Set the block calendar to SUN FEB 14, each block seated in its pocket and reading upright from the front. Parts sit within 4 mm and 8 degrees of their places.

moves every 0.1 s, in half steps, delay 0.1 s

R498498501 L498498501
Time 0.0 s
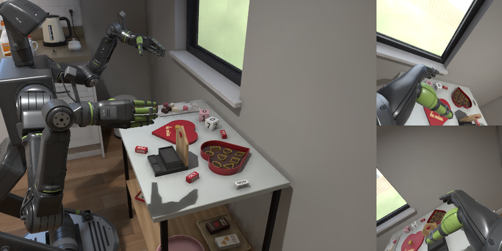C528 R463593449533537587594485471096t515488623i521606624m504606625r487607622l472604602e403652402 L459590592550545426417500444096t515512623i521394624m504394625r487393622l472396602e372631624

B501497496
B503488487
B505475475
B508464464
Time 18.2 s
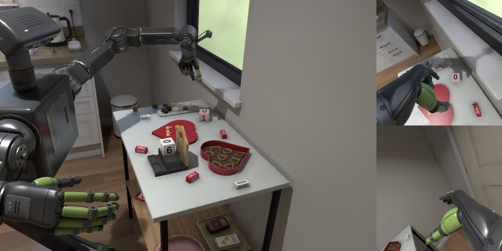C528 R457593357565537566575485435096t515488623i521606624m504606625r487607622l472604602e383652338 L512618582534593484527474407045t515494624i515412626m506456574r490459566l479461560e426574572

L526570557510536488500
L523576549508536488500
L521580545508534488500
L519578538510532488500e484554521
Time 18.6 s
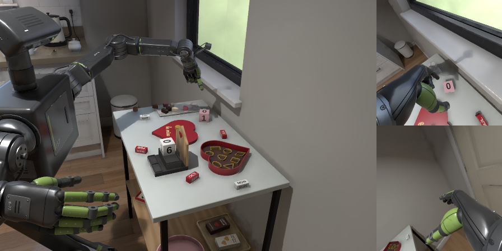C528 R457593357565537566575485435096t515488623i521606624m504606625r487607622l472604602e383652338 L518635593536591480499479402045t515494624i515412626m506456574r490459566l479461560e422583577

L513570529508528488500
L509556518505520492500
L505542507504512494500
L503530501502506495500
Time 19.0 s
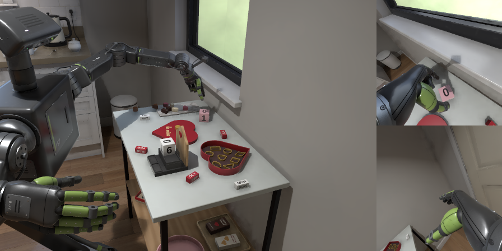C528 R457593357565537566575485435096t515488623i521606624m504606625r487607622l472604602e383652338 L520646597538590478483483403045t515494624i515412626m506456574r490459566l479461560e420589579

L502518499
L501508497500500500500
hold
hold
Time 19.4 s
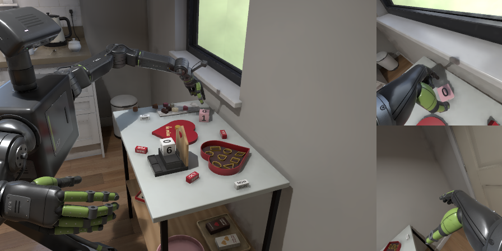C528 R457593357565537566575485435096t515488623i521606624m504606625r487607622l472604602e383652338 L520650597539590478481484403045t515494624i515412626m506456574r490459566l479461560e420591579

hold
hold
hold
L501498497
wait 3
L504520499
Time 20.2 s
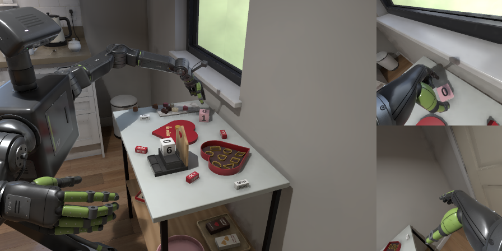C528 R457593357565537566575485435096t515488623i521606624m504606625r487607622l472604602e383652338 L520650597539590478481484403045t515494624i515412626m506456574r490459566l479461560e421591579

L507544497
L507556497500502500500
L504556499t500499500i500499500
L502546499t501494500i501504500m500500499l500500499
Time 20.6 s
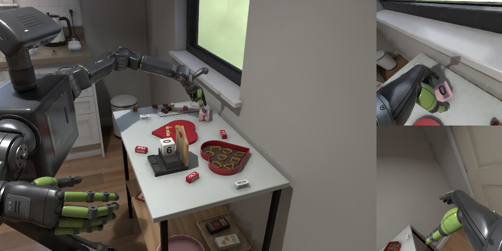C528 R457593357565537566575485435096t515488623i521606624m504606625r487607622l472604602e383652338 L522660597538590477480484403045t515494624i515412626m506456574r490459566l479461560e423594578

L500532500t500495500i500503500m500501500l500501500
L500516500t500489500i500511500
L498506501t500491500i500511500m500500501
L499502498t500495500i500505500m500500499
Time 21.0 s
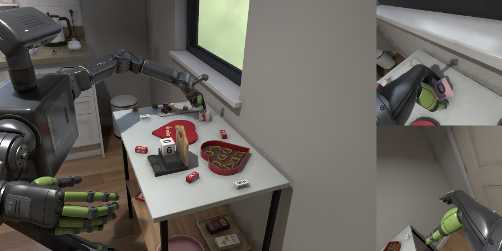C528 R457593357565537566575485435096t515488623i521606624m504606625r487607622l472604602e383652338 L522666597538589477480484403032t515486625i515419626m506457574r490460566l479461560e425596578

Lt501488498i501511498m500500497r500500497l500499498
Lt501481496i502518496l501500497
Lm500500497r500500497l501500497
L498494501t501479496i502521496m500500497r500500497l501499497
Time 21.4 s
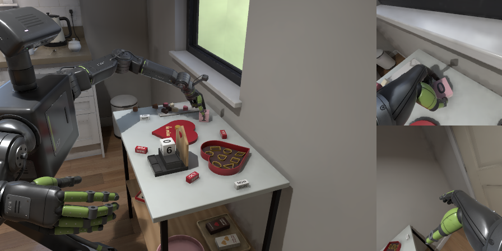C528 R457593357565537566575485435096t515488623i521606624m504606625r487607622l472604602e383652338 L522667596539589477480484403028t515483624i515422625m506457571r490460563l479461557e425596578

L498478501m500500497r500500497l501500497
L499456498500498500500m500500497r500500497l500500498
L498430488500488504500m500500497r500500497l500500498
L494412479499476509500
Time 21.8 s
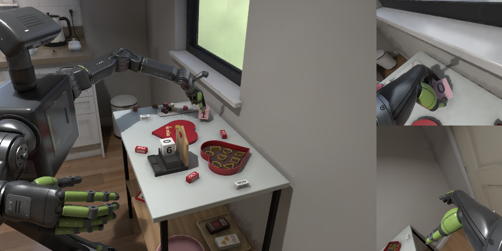C528 R457593357565537566575485435096t515488623i521606624m504606625r487607622l472604602e383652338 L522661596538590478482484403027t514482624i515423625m506457568r490460560l479461554e424595578

L490406467500470511500t502480496m500500497r500499498l500499498e512454487
L486408458498466511500
L487410454498464511500
L483414451501464513500m500499498r499499499l500499499
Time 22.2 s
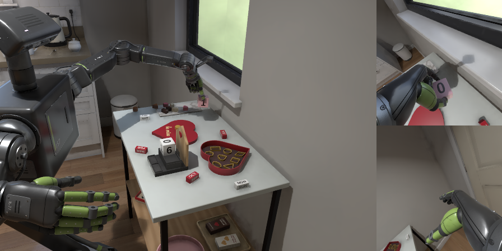C528 R457593357565537566575485435096t515488623i521606624m504606625r487607622l472604602e383652338 L519641590536592486507483402028t515482624i515423625m506457564r491459557l479460552e426586576

L481418443501464513500
L479422438500464511500
L476432430501464508500m500499500r500499499l500499499
L474442420501464508500
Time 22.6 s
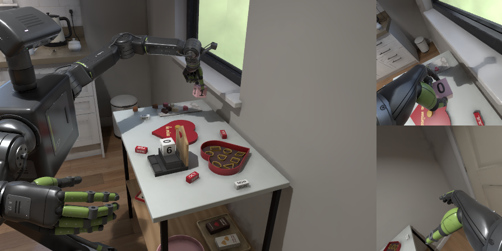C528 R457593357565537566575485435096t515488623i521606624m504606625r487607622l472604602e383652338 L514624578531595496534485407028t515482624i515423625m506456563r490458557l478459551e432578570

L472452414501462508500
L469462411501462508500e531466456
L468472409503464507500e527458451
L467478408502462506500e523456448
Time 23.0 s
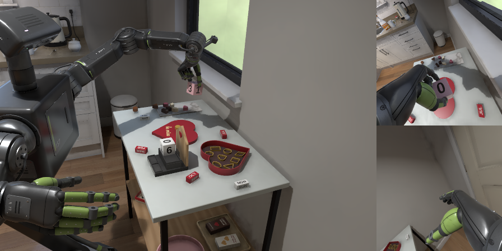C528 R457593357565537566575485435096t515488623i521606624m504606625r487607622l472604602e383652338 L508615559526596505559488420028t515482624i515423625m506455563r490458556l478458551e438571562

L467484406501462504500e521452443
L465490406503462503500e519452437
L465496406503462503500e518458435
L467500406503462503500e518468435
